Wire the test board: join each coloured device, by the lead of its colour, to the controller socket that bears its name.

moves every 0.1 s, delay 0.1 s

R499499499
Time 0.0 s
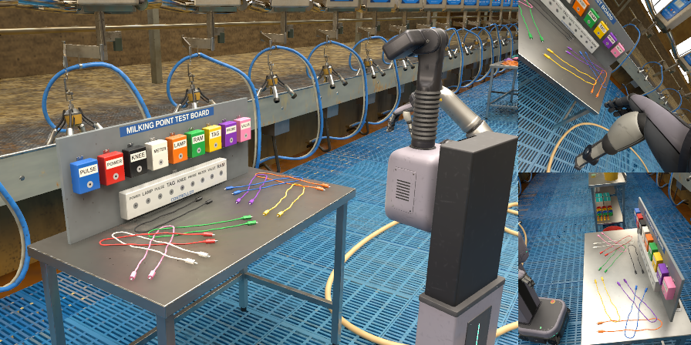C518 R627604698500600500435500576081t513490603i518589604m503590605r489590602e692610657

Rm500499500
Ri498500500m500484499r500491501
Ri496500500m500463488r500464495
Ri496500500m501453468r502446473
R499500500i497500500m502464463r502456456
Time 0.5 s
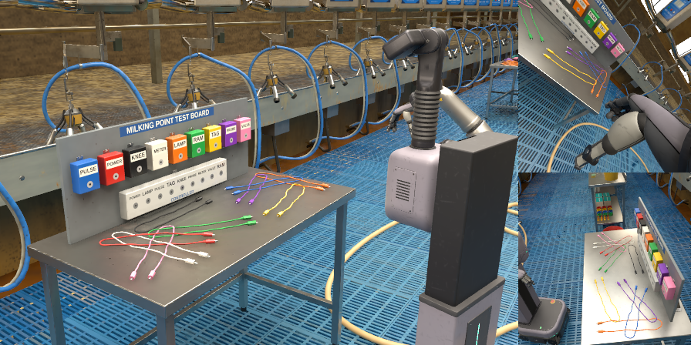C518 R627604698500600500435500576065t513490603i514589604m504545585r490543588e692610657

Rm501484473r502480460
Rm501496488
Rm500499494
Rm500500496r500500497
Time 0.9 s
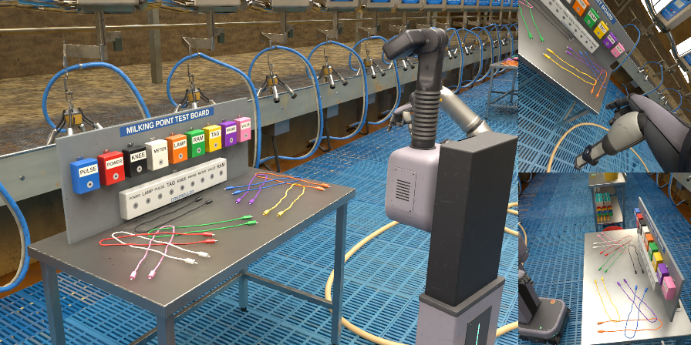C518 R627604698500600500435500576061t513489603i513589604m505537565r491534557e692610657

Rm500500497r500500499 B502501501
B509505504
B518510507
B527515511
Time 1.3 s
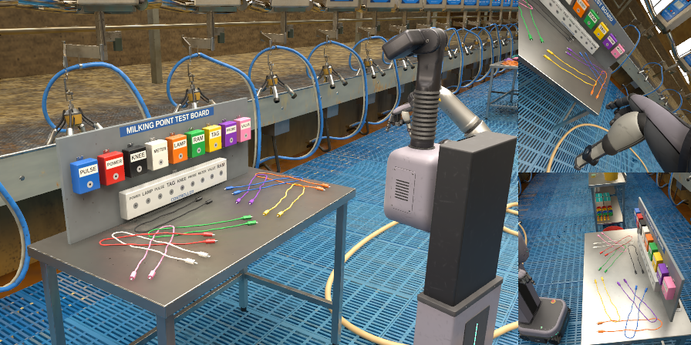C518 R623604699499600500434500575061t513489603i513589604m505537563r491534556e687610659

B534520514
B541524517
B547527519
B552529521
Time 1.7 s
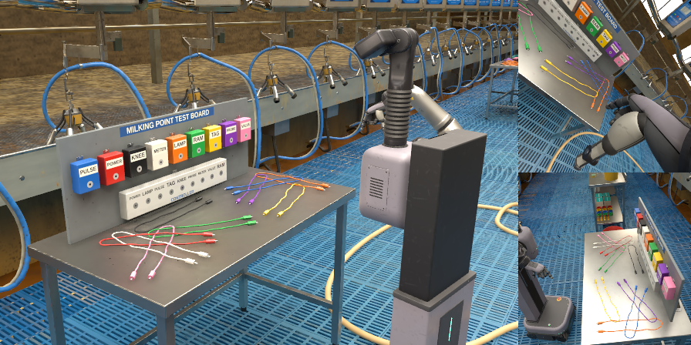C518 R597604706500600500431500572061t513489603i513589604m505537563r491534556e664610669

B555532523
B557533524
B558534524
B557533524
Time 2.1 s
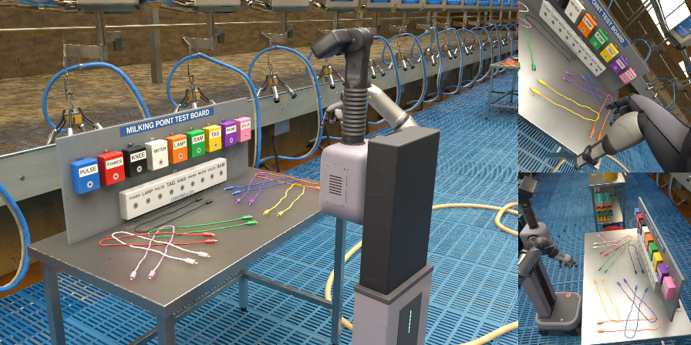C518 R555604715500600500425500566061t513489603i513589604m505537563r491534556e629610681

B555532524
B553531522
B549528520
B543524518
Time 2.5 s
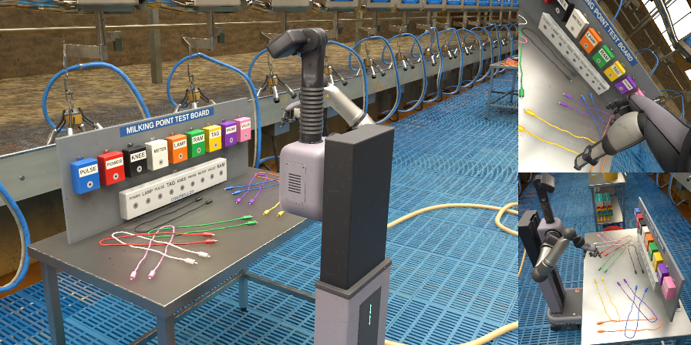C518 R520604719500600500421500561061t513489603i513589604m505537563r491534556e596610690

B536521516
B529517512
B521512508
B512507505
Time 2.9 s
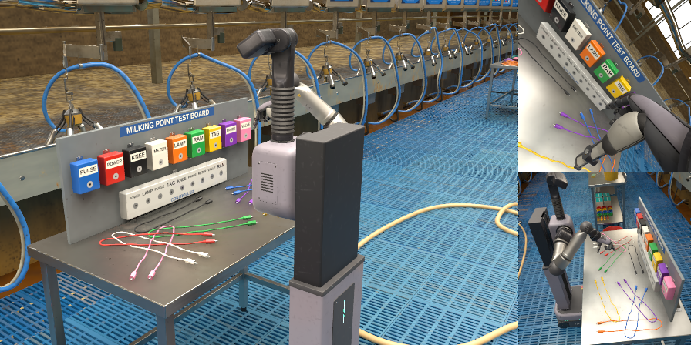C518 R504604720500600500419500558061t513489603i513589604m505537563r491534556e577610694

hold
hold
hold
hold
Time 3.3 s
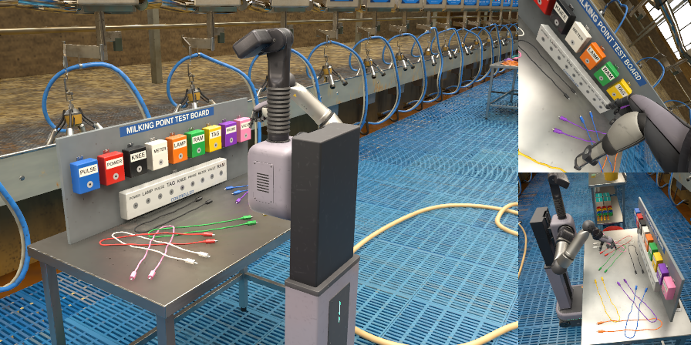C518 R504604720500600500419500558061t513489603i513589604m505537563r491534556e576610695

hold
hold
hold
hold
hold
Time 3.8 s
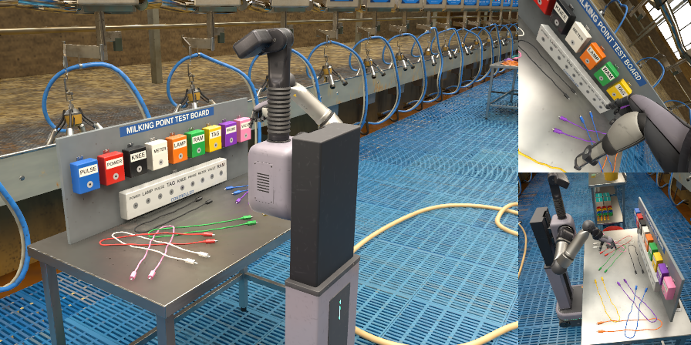C518 R503604720500600500419500558061t513489603i513589604m505537563r491534556e576610695

R498500499499501500500
R496500498497503500500
R493500497495505501500
R491500496493507501500
R489500496491509502500
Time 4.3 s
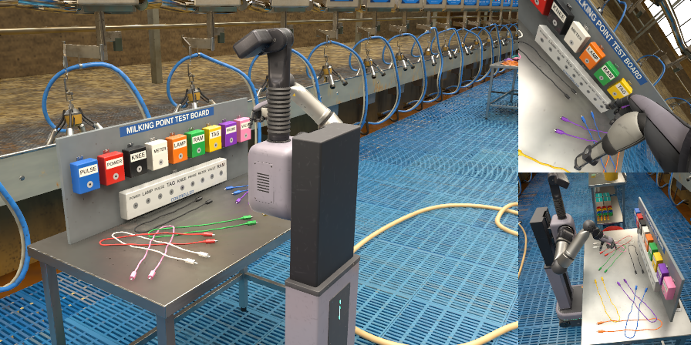C518 R502604719499600496421502561061t513489603i513589604m505537563r491534556e575609695

R486500495488511502500
R484501494486513502500
R481502493484516501500
R479502492483518501500
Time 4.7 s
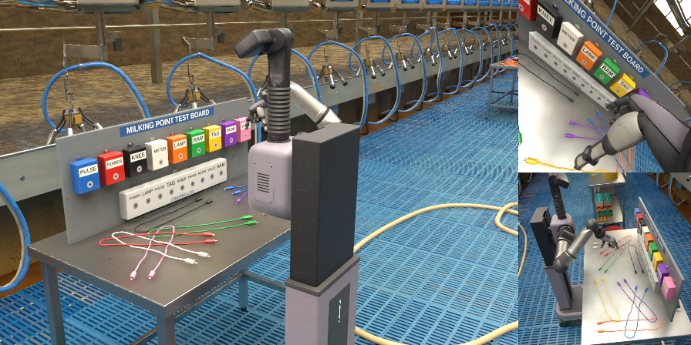C518 R497604717495598481430510571061t513489603i513589604m505537563r491534556e572605697

R477503492482521501500
R475504491481523500500
R473505491479526499500
R471505490478528498500
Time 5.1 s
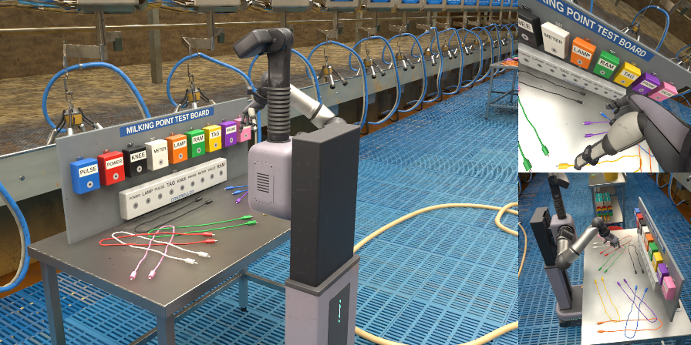C518 R487606713485590459455531583061t513489603i513589604m505537563r491534556e567600700

R469507490478530497500
R468509489477533495500e476486509
R467511489477535493500e474488509
R467514488478537491500e470489509
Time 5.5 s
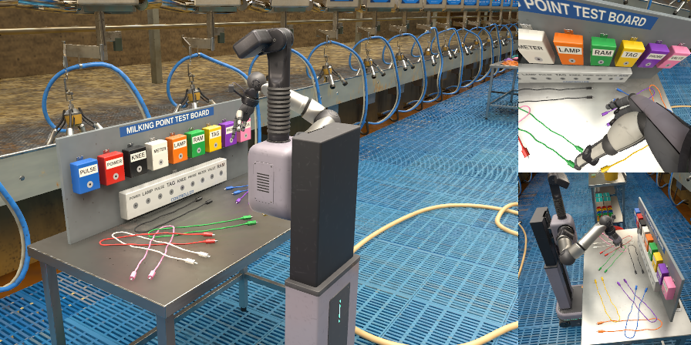C518 R477608710472578445486554583061t513489603i513589604m505537563r491534556e559594703

R467516488479539489500
R467518487479541488500
R468520486480543486500
R470523485482544483500e465494505
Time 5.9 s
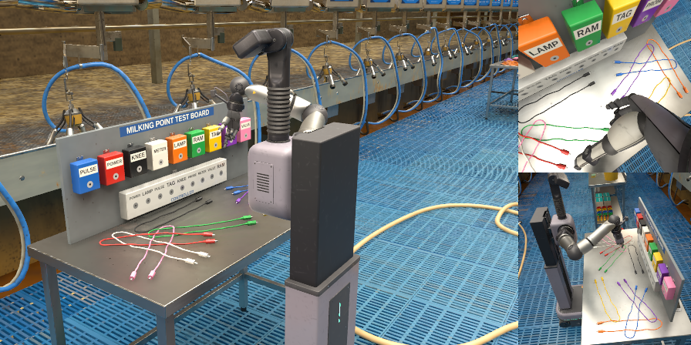C518 R464614705454568443531573562061t513489603i513589604m505537563r491534556e547589706

R472525483484544481500e463497504
R473527482486544479500e462500503
R476528480488544478500e462500501
R479530478489545476500e462502500
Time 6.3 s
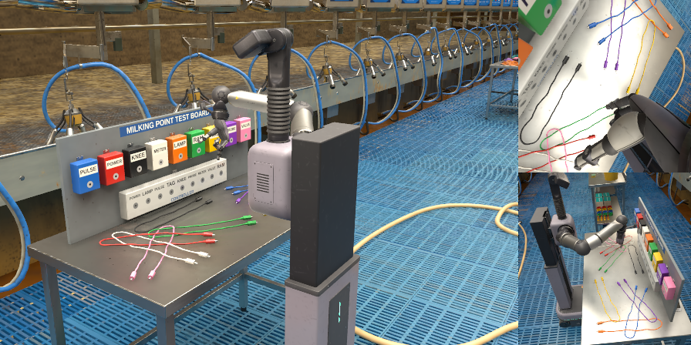C518 R454623700443570457571568518061t513489603i513589604m505537563r491534556e533589707

R482530476491544474500e462503498
R484530474493543473500e461506497
R487529472496542471500e462508495
R489528470498540471500e465510494
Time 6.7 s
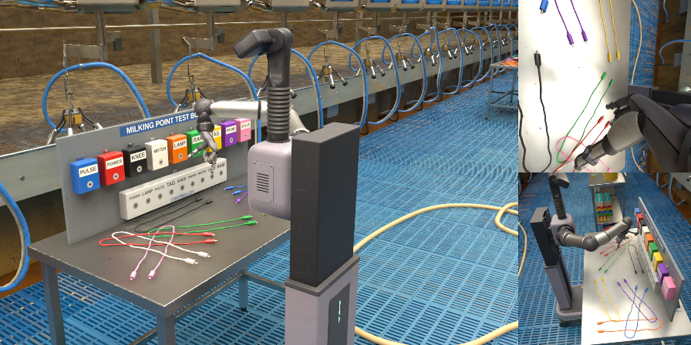C518 R447635693451584479585542468061t513489603i513589604m505537563r491534556e519590706

R492527469499538470500e465509492
R494525468500537470500e466510491
R496523467502535470500e468511490
R497521466504532471500e471514490
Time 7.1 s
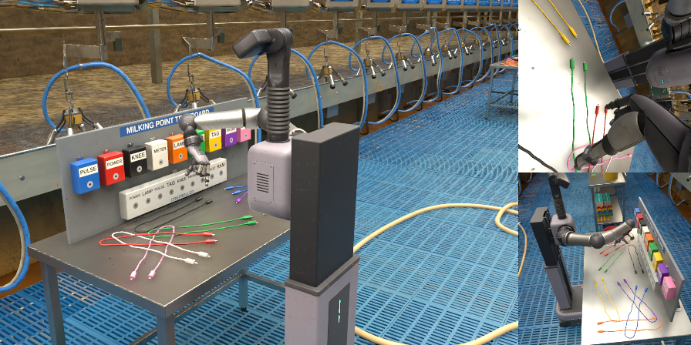C518 R445646681484599496567508426061t513489603i513589604m505537562r491534556e507594703

R498518466505529471500e473514489
R499516466505527472500e475515489
R499514467506525473500e477512488
R500512469506523475500e480512489
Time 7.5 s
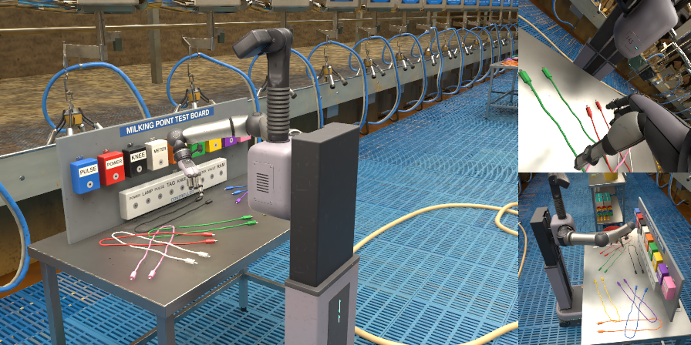C518 R446652671515599502541495409061t513489603i513589604m505537563r491534556e497599699

R500510470506520477500e482511489
R500509472506518479500e485512490
R500508475506516481500e485510490
R500506478506514483500e487509491
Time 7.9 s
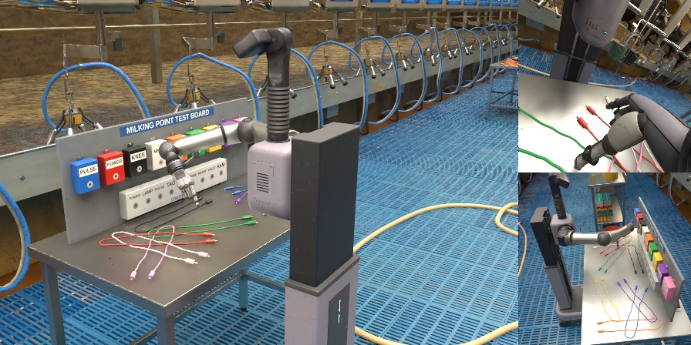C518 R446656660543590501516494401061t513489603i513589604m505537563r491534556e491603695

R501504481505511485500e489507492
R501503483504509488500e492507494
R501502486503507490500
R500502490502505493500
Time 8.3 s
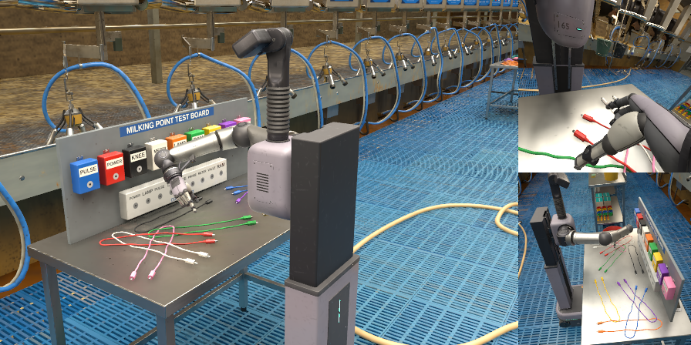C518 R447657654559581500501498400061t513489603i513589604m505537563r491534556e488605693

R500501494
hold
hold
hold
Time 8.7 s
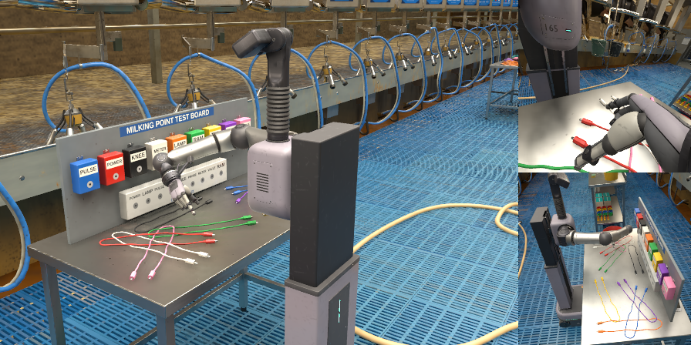C518 R447657652563578498498500400061t513489603i513589604m505537563r491534556e487606692

hold
hold
R501499498
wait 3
R502508499501500499500t500504501i500497501
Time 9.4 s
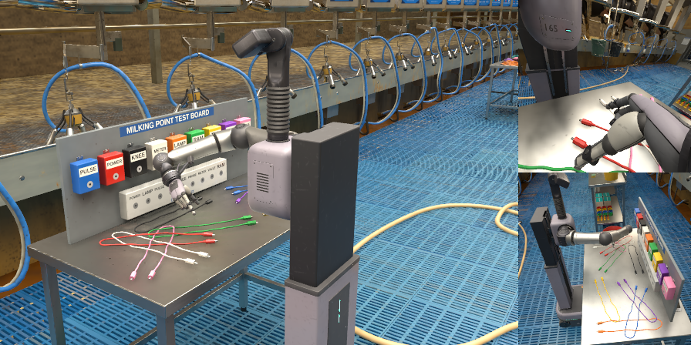C518 R447657652563578498498500400061t513489603i513589604m505537562r491534556e487606692

R503518499t500512501i500489501
R504530498
R505535499t500513500i500487500
R506532499t500512500i500488500
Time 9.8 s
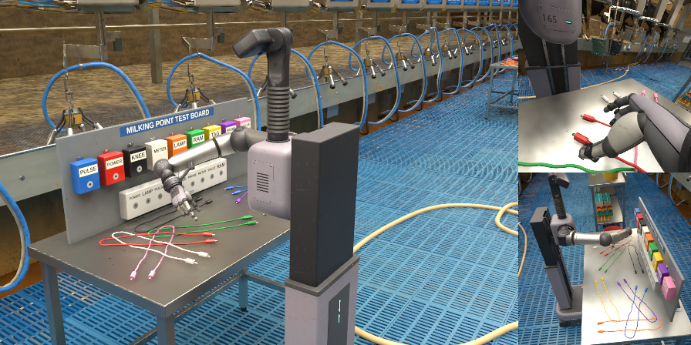C518 R448666652563577499498500400042t513502604i513577605m505537563r491534556e486610691

R506524499t500507500i500492500r500500499
R504514499t501523497i501477497m500500498r500500498
Rt500505500i500495500m500500499r501500500
Rt501519496i502482496m500500498r500500499
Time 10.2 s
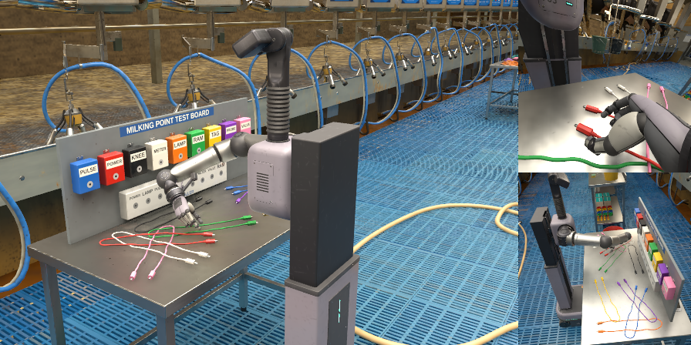C518 R450673652563577499498500400015t513519604i513558604m505537561r492534554e487613691

Rt499492501i499510501m500500501r500500501
hold
hold
Rt500494500
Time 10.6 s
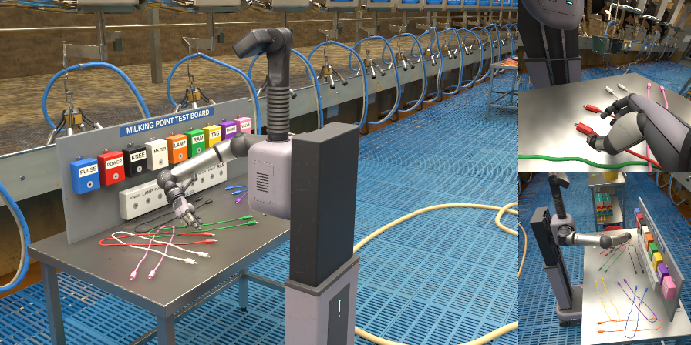C518 R450673652563577499498500400027t512512604i513567605m505537562r492534555e487613691

hold
R502501499500501500500t500508500i500493500
R507505498t500507500i500489500
R511510497500502500500i500490500
R514512497500502500500t500504500i500495500
